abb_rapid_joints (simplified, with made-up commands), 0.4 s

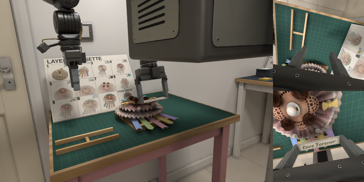R joints 92 4 -109 101 -70 13 6, 398 -33 97, -25 -1 -97, 3 -100 0, 103. L joints 108 35 -116 117 -69 6 81, 468 247 172, 0 0 -100, 100 2 0, 59. Torso joints 762. Base. Camera -167 301 279, 89 -41 -22, -43 -90 -5
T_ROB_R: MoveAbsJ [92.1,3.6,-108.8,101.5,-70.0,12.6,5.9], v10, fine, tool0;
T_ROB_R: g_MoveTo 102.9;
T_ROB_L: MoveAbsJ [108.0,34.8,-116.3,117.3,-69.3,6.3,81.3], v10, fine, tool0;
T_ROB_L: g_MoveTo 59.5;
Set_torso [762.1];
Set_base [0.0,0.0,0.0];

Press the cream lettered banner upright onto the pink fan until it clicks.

T_ROB_R: MoveAbsJ [93.3,-0.6,-108.2,94.2,-70.8,15.8,3.4], v100, fine, tool0;
T_ROB_R: g_MoveTo 92.6;
Set_base [0.1,0.0,0.0];
